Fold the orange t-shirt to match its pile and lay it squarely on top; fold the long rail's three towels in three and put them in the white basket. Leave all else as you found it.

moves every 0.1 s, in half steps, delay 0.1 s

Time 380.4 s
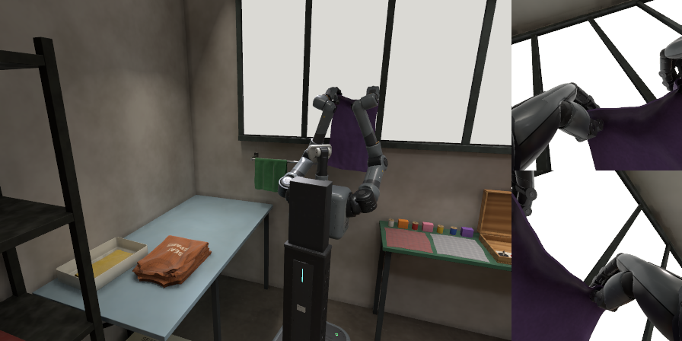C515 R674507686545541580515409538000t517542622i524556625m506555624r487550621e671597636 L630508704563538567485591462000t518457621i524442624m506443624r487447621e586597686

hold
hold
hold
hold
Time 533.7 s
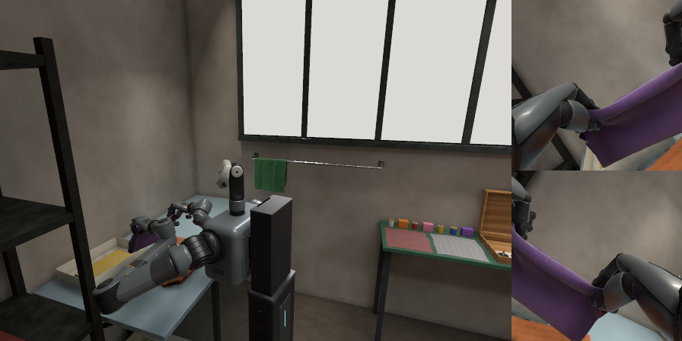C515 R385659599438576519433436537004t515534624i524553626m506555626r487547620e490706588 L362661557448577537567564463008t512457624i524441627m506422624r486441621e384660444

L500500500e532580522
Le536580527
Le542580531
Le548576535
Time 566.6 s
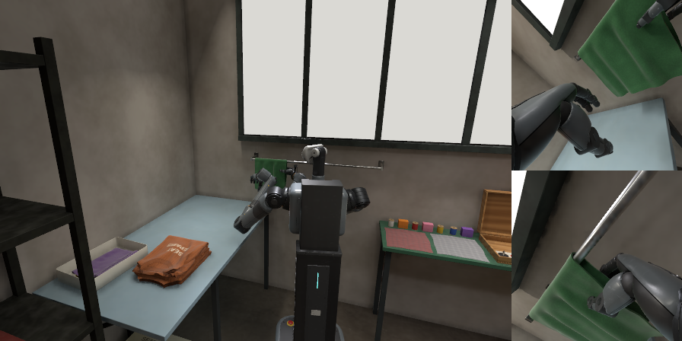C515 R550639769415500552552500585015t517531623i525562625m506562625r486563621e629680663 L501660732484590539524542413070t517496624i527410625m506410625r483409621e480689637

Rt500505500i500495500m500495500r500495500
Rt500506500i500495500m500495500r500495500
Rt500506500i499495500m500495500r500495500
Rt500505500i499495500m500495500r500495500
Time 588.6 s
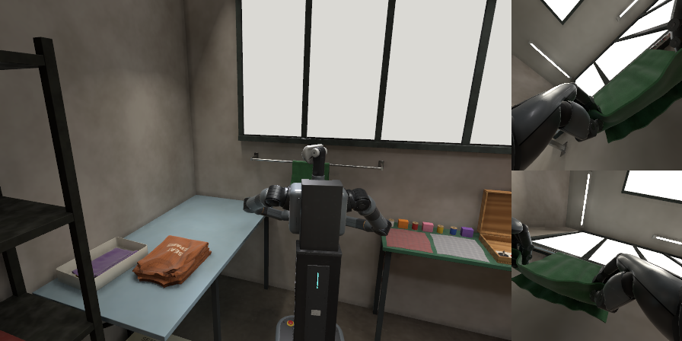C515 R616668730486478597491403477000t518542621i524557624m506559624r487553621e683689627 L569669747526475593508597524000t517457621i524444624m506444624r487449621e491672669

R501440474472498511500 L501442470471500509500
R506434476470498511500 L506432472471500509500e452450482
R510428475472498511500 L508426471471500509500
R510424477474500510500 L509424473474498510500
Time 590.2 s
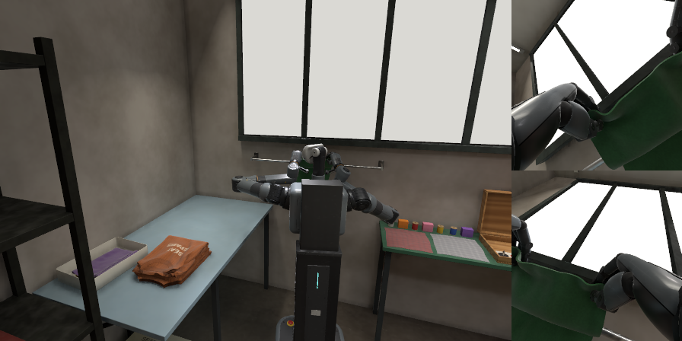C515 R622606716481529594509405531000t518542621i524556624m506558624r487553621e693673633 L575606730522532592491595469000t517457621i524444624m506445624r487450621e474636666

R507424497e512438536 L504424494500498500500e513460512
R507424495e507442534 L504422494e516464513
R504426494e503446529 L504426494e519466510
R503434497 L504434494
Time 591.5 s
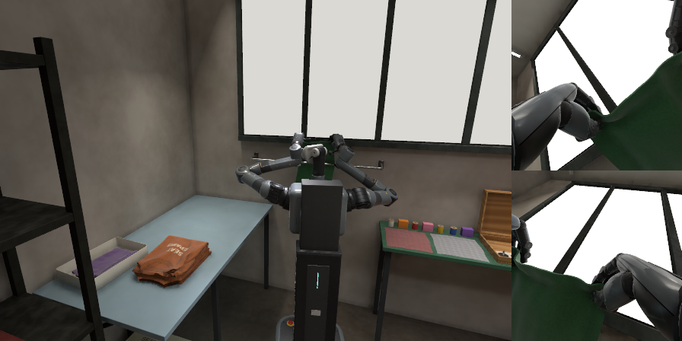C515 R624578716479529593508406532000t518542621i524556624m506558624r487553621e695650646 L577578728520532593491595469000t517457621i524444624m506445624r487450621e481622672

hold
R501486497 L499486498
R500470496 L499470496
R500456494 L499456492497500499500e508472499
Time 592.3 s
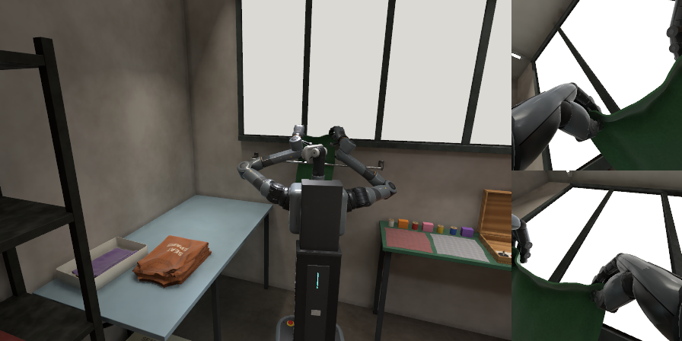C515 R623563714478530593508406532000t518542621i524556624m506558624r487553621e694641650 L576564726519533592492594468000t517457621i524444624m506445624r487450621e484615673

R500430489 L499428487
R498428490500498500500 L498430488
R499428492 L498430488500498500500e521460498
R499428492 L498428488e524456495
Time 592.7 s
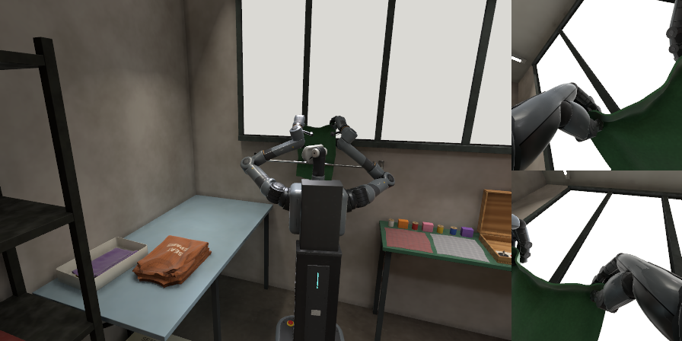C515 R623547712477530593508406532000t518542621i524556624m506558624r487553621e691628653 L576548724519533592492594467000t517457621i524444624m506445624r487450621e489608674

R500430489501500502500 L499428487
R500430489501498502500 L499428487
R498428490 L498428488
R498428490 L498428488500498500500
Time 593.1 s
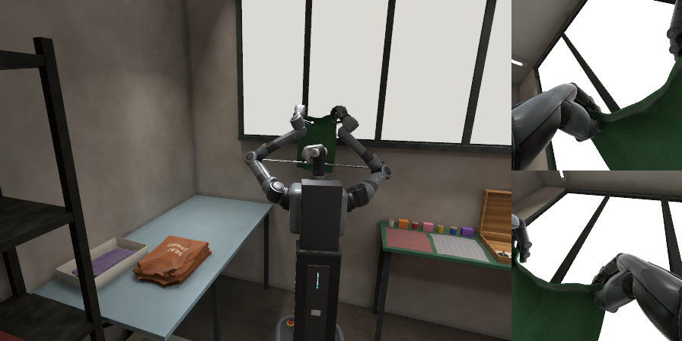C515 R623531710476530592508406533000t518542621i524556624m506558624r487553621e686616656 L576532722518534592492594467000t517457621i524444624m506445624r487450621e495599673

R498430490 L499430487
R501436491 L500434489e527462487
R502444493500498500500 L499442492
R500452494 L499454492
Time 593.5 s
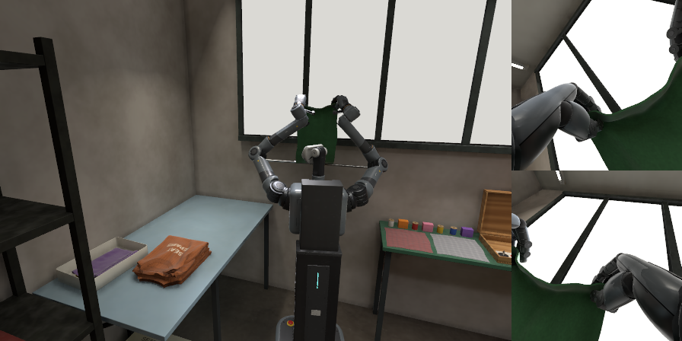C515 R623516708476530592508406533000t518542621i524556624m506558624r487553621e680605656 L576517719517534592492594467000t517457621i524444624m506445624r487450621e502591671

R499466496 L500468494
R499482498 L499480496
L500494500
hold
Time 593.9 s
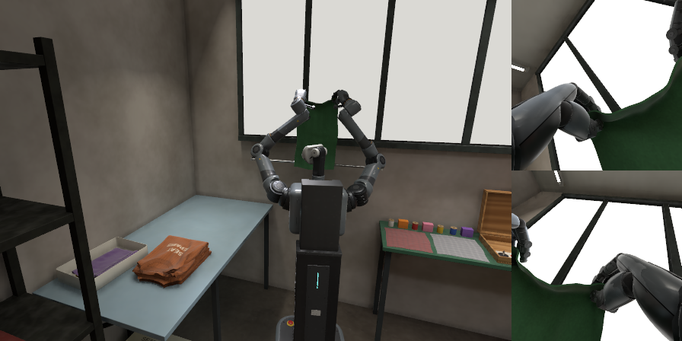C515 R623510707475530592508406533000t518542621i524556624m506558624r487553621e676599656 L576511718517534592492594467000t517457621i524444624m506445624r487450621e506586670

hold
hold
hold
hold
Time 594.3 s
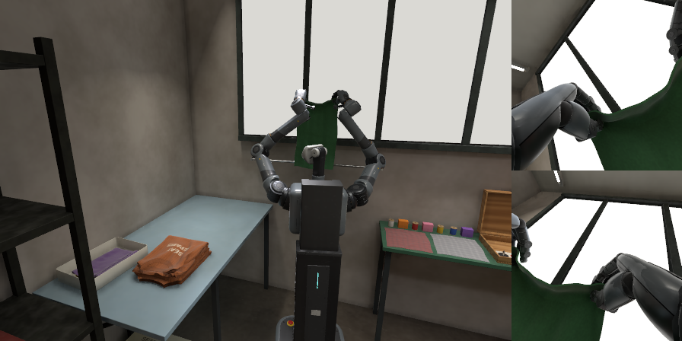C515 R623510707475530592508406533000t518542621i524556624m506558624r487553621e676600656 L576511719517534593492594467000t517457621i524444624m506445624r487450621e506587670

hold
hold
hold
hold
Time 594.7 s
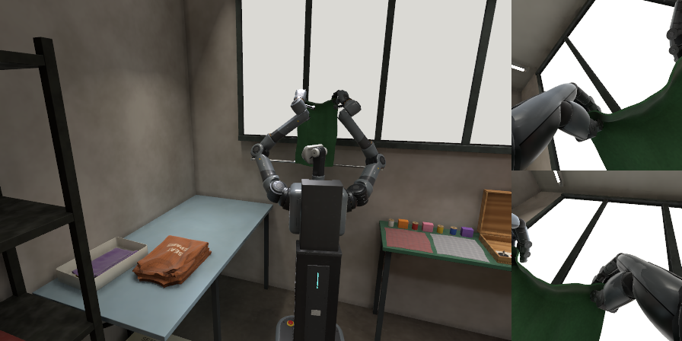C515 R623510707475530592508406533000t518542621i524556624m506558624r487553621e676600656 L576511718517534593492594467000t517457621i524444624m506445624r487450621e506587670

hold
hold
hold
hold
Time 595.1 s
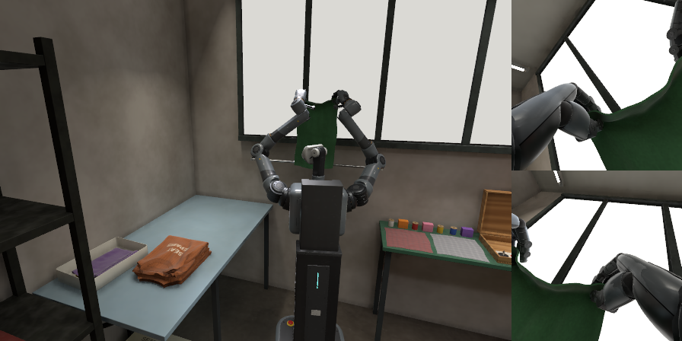C515 R623510707475530592508406533000t518542621i524556624m506558624r487553621e676600656 L576511718517534593492594467000t517457621i524444624m506445624r487450621e506587670

hold
hold
hold
hold
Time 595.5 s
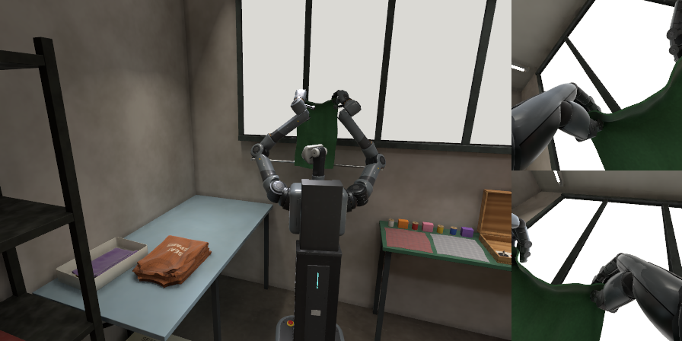C515 R623510707475530592508406533000t518542621i524556624m506558624r487553621e676600656 L576511718517534593492594467000t517457621i524444624m506445624r487450621e506587670

hold
hold
hold
B500500504
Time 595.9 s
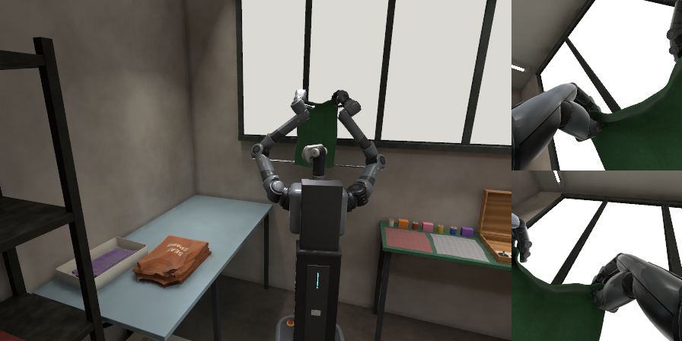C515 R623510707475530592508406533000t518542621i524556624m506558624r487553621e676600656 L576511718517534593492594467000t517457621i524444624m506445624r487450621e506587670

B500500511
B499500521
L496500500 B499500529
B499500536
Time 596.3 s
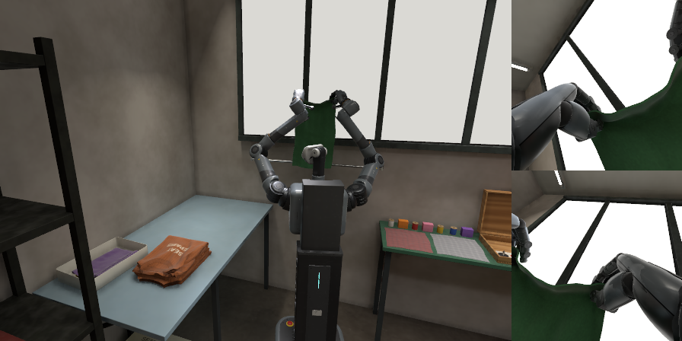C515 R619510709471530591507406533000t518542621i524556624m506558624r487553621e674600659 L571511718513534593493594467000t517457621i524444624m506445624r487450621e504587667

R496498500 B498500542
L497500499497498499500 B498500548
B498500554
L499498498500500500500 B498500560
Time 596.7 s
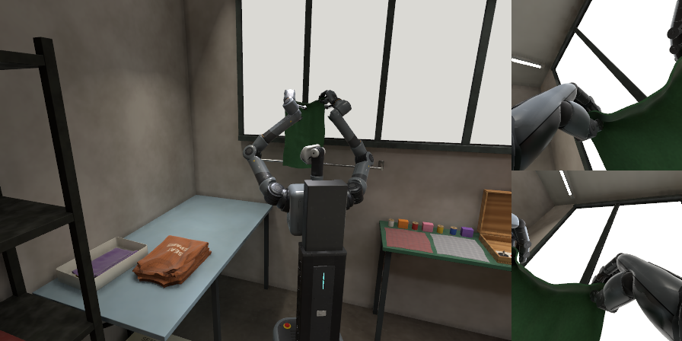C515 R602510712459530586502406534000t518542621i524556624m506558623r487553621e665599670 L553511715500535594499594465000t517457621i524444624m506445624r487450621e494586656

R497500499 B498500564
R496500500 B497500569
B497500574
B497500578
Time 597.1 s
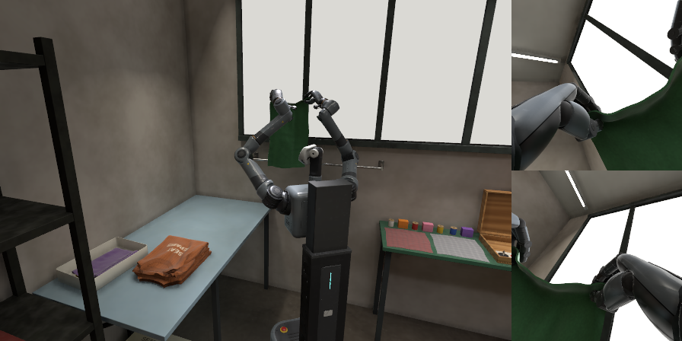C515 R576510713443530576495406534000t518542621i524556624m506558623r487553621e647599684 L528511706481535592506594466000t517457621i524444624m506445624r487450621e483586637

L499500496 B497500579
B497500581
B497500582
B497500582
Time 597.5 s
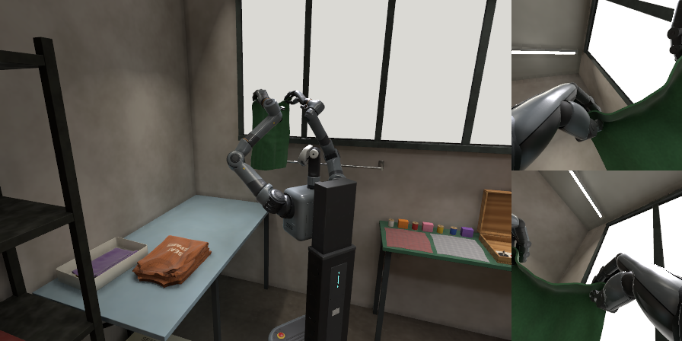C515 R546510707426530560487406531000t518542621i524556624m506558623r487553621e622599696 L501511688459535584514594468000t517457621i524444624m506445624r487450621e474586611

B497500582
B497500581
B497500579
B497500577
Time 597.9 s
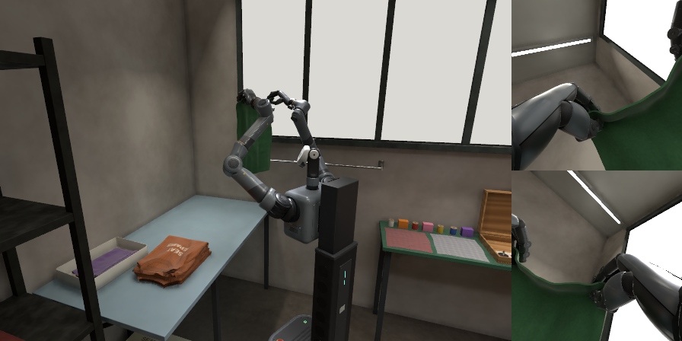C515 R518510694413530540480406527000t518542621i524556624m506558623r487553621e595599702 L479511664440535572521594473000t517457621i524444624m506445624r487450621e472586583

B497500574
B498500568
B498500563
B498500559
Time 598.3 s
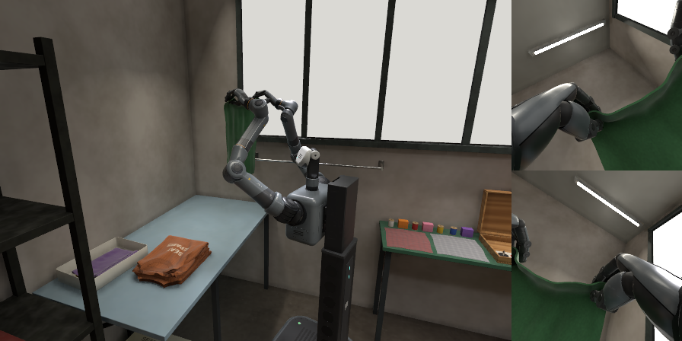C515 R497510676407530520474406522000t518542621i524556624m506558623r487553621e569599701 L465511639425535557527594478000t517457621i524444624m506445624r487450621e476586558

B498500553
L503498501 B498500546
B498500539
R503500503 B499500532
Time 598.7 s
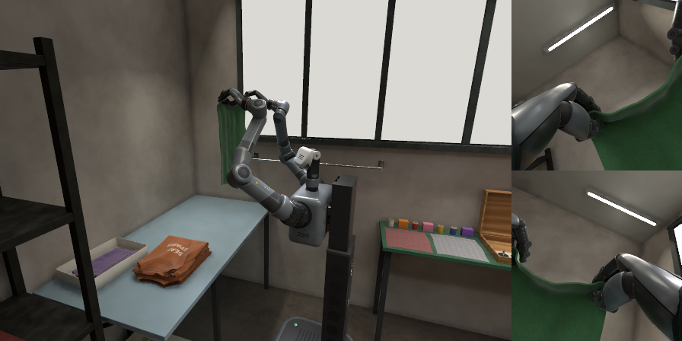C515 R484510661405530505471406518000t518542621i524556624m506557623r487553621e551599697 L459511619417535544530594483000t517457621i524444624m506445624r487450621e483586540

L503500503 B499500525
B499500517
R503500501 L501500504 B499500509
hold
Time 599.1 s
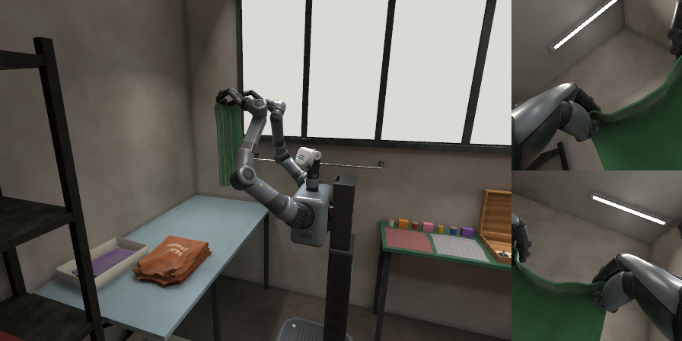C515 R479510654405530498470406516000t518542621i524556624m506557623r487553621e542600694 L457511611414535538531594485000t517457621i524444624m506445624r487450621e488586532

hold
hold
hold
hold
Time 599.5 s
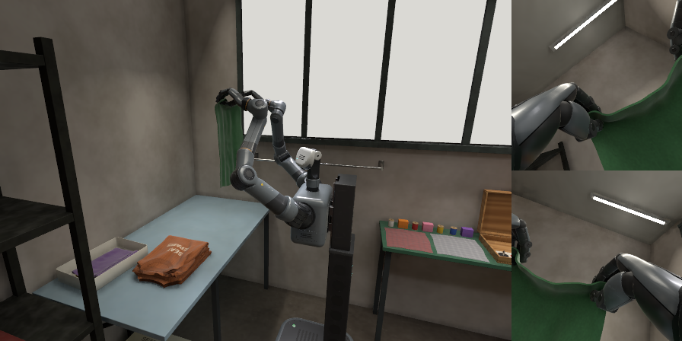C515 R480510654405530498470406516000t518542621i524556624m506557623r487553621e542600693 L457511611414535538531594485000t517457621i524444624m506445624r487450621e488586532

R500498500
hold
hold
hold
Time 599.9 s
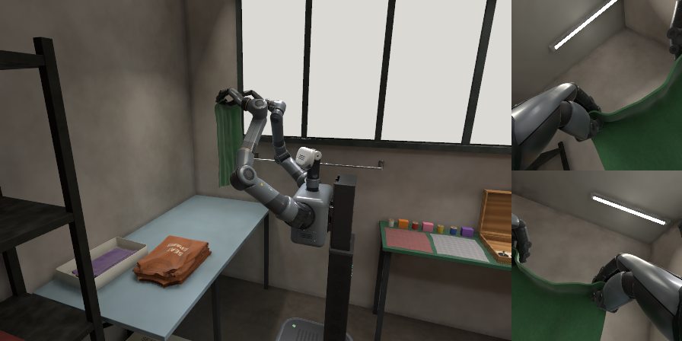C515 R480510654405530498470406516000t518542621i524556624m506557623r487553621e542599693 L457511611414535538531594485000t517457621i524444624m506445624r487450621e488586532

hold
hold
hold
hold
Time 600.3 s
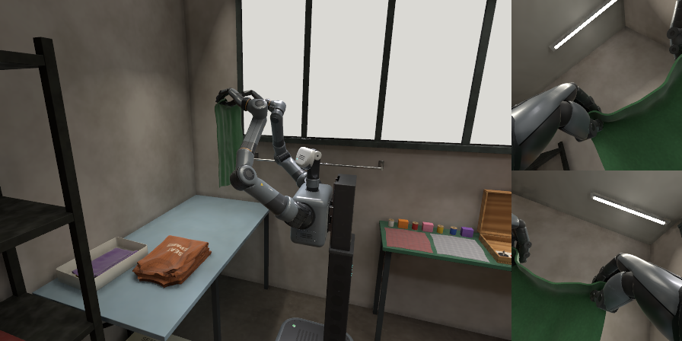C515 R480510654405530498470406516000t518542621i524556624m506557623r487553621e542599693 L457511611414535538531594485000t517457621i524444624m506445624r487450621e488586532

hold
hold
hold
hold
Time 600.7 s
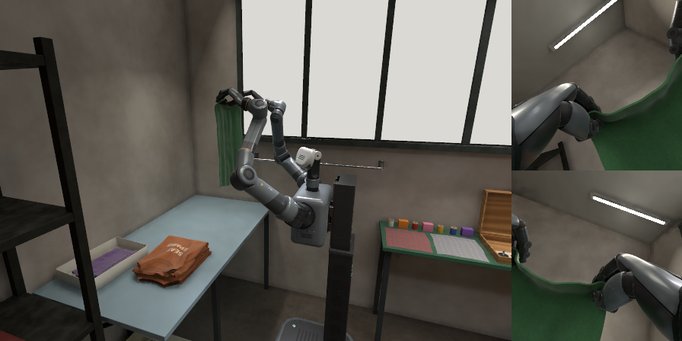C515 R480510654405530498470406516000t518542621i524556624m506557623r487553621e542599693 L457511611414535538531594485000t517457621i524444624m506445624r487450621e488586532

R492504507 L494504507
R483512517499500498500 L484512515499500498500
R474518527499498496500 L475518525499498496500
R469522531499498496500 L469522531499498496500
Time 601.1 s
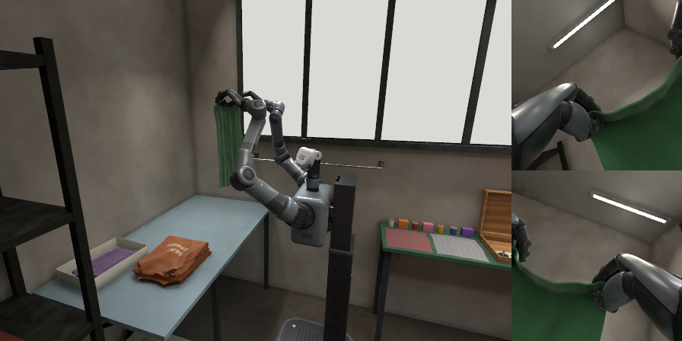C515 R477512656405531498469406516000t518542621i524556624m506557623r487553621e542601694 L455512613415535538532594484000t517457621i524444624m506445624r487450621e487587533

R462528536498498494500 L466528534498498494500t502487495
R461530538496496495500 L463530533496498495500
R461532538496498495500 L463530533496498495500
R460532537498498494500 L464532535498498494500i499511496
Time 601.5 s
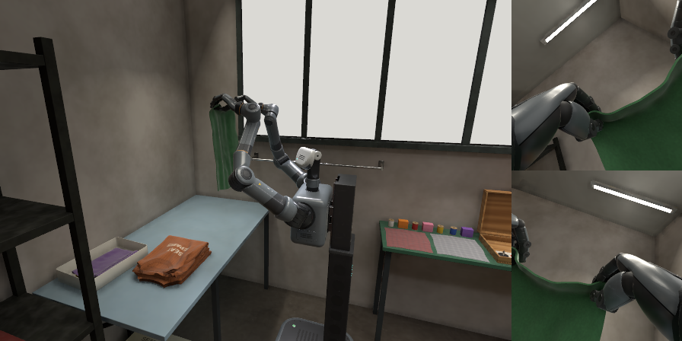C515 R469518665406535495465408517000t518542621i524556624m506557623r487553621e541606697 L447519620415540536536592483000t517457621i524444625m506444624r487450621e486589537

R462534536498498494500 L466534534499498496500
R462536536498498494500 L465534533499496496500e495508515
R462536536498498494500 L465536533498498494500
R464536535498498494500 L467536532498498494500
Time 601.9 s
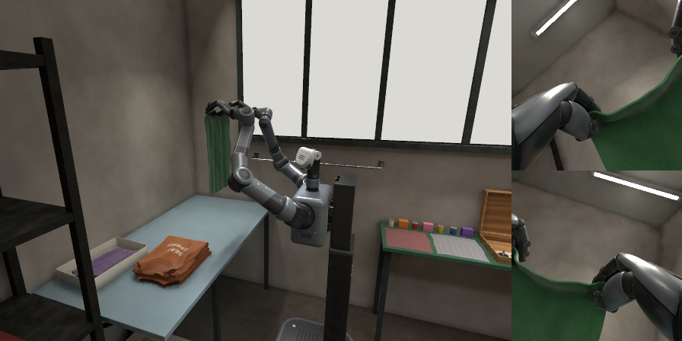C515 R459527674408539493460410518000t518542621i524556624m506557623r487553621e541613699 L439528629417544533540590482000t517457622i524444625m506444624r487450621e484591542

R463538533496496495500 L467538532498498494500
R463542533496498495500 L467540532498498494500
R463542533498498494500e506520510 L469540531498498494500
R465542533498498494500 L468542529496496495500
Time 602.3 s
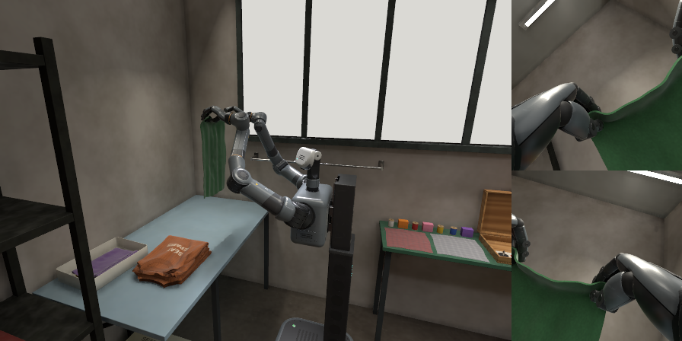C515 R452535680410542490457412519000t518542621i524556624m506557623r487553621e541617701 L432536635418548531544588481000t517457622i524444625m506444624r487450621e482594546

R469542531498498494500 L470544529496498495500
R468544529497496493500 L472544528498498494500
R468546529497496493500 L471544526498498494500
R468548529498498494500 L471546526498498494500e497512514
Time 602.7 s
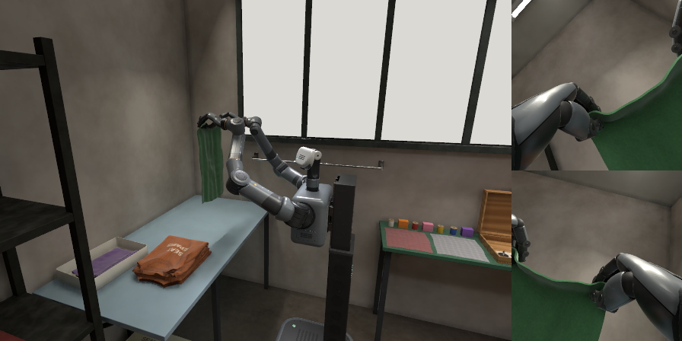C515 R445545687412547487452415520000t518542621i524556624m506557623r487553621e542622702 L426546641419552528548585480000t517457622i524444625m506444624r487450621e481597550

R470548529498500494500 L473548525498498494500
R471550526497498493500 L475548525497498493500
R473550525497498493500 L473550525497498493500
R473550523498498494500 L475552525498498494500
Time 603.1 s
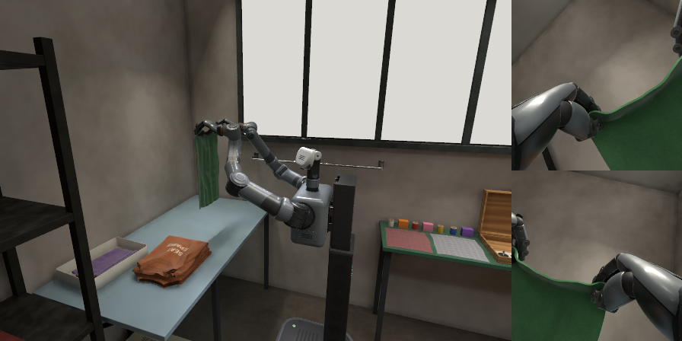C515 R438556693415551485447418521000t518542621i524556624m506557623r487553621e542627703 L420556647422557526553582479000t517457622i524444625m506444624r487450621e480600553

R473552523498498494500 L474552523498498494500
R474554523497498493500 L476552522498498494500
R476554522497500493500 L478552521498498494500e496516512
R478552521498500494500 L479552519497500493500e497512508
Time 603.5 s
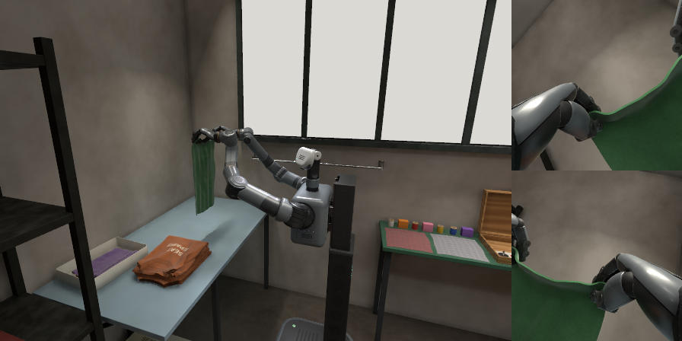C515 R432568699418554483443421522000t518542621i524556624m506557623r487553621e542632704 L414569652424560524556580478000t517457622i524444625m506445624r487450621e478605557

R478554521498498494500 L479556519497500493500
R477556519498498494500 L479556519498498494500
R479556519498498494500 L479554519498498494500
R479558519497498493500 L481556518498498494500
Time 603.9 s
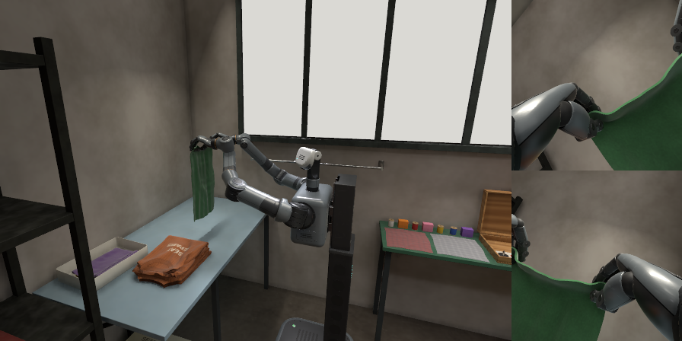C515 R427580703421558481439424522000t518542621i524556624m506557623r487553621e542636704 L410581656427565522561576477000t517458622i524444625m506445624r487450621e478609560

R480556516497500493500 L485556516498498494500
R482556515498500494500 L484558515498498494500
R486554514498498494500 L485552512498500494500e498514505
R487550511498498494500 L487548511498500494500
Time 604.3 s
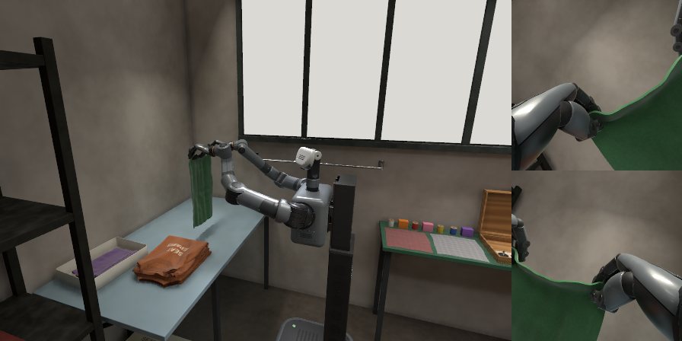C515 R423593707424561479435427523000t518542621i524556624m506557623r487553621e543641704 L406594660430568520564573477000t517458622i524444625m506445624r487450621e477614563

R490538508e503508503 L490536508499498496500
R493528505499500498500 L496528506499500496500
R497512503499500498500 L499514503499500498500
R500502500
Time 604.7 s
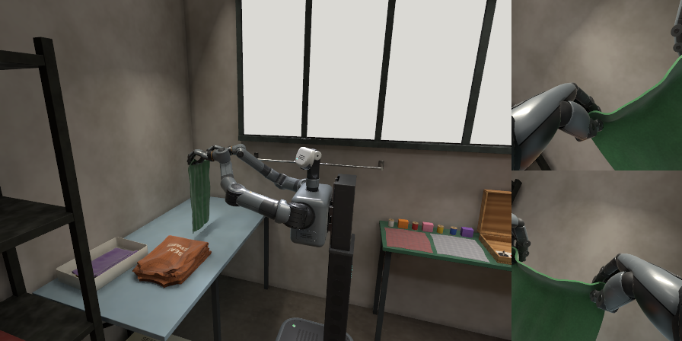C515 R421601709425563478434429524000t518542621i524556624m506557623r487553621e544643704 L404602662432571519567571476000t517458622i524444625m506445624r487450621e476617564

hold
hold
hold
hold
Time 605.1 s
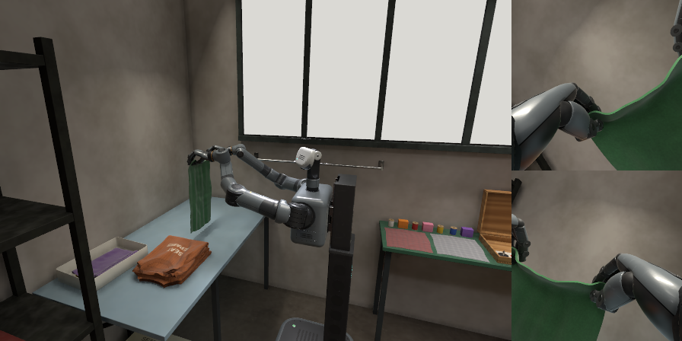C515 R421601709426563478433429524000t518542621i524556624m506557623r487553621e543643704 L404602662432571518567571476000t517458622i524444625m506445624r487450621e476617564

hold
hold
hold
hold
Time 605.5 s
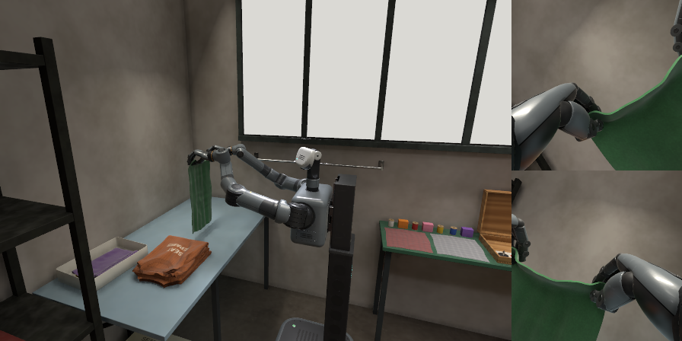C515 R421601709426563478433429524000t518542621i524556624m506557623r487553621e543643704 L404602662432571518567571476000t517458622i524444625m506445624r487450621e476617564

hold
hold
hold
hold
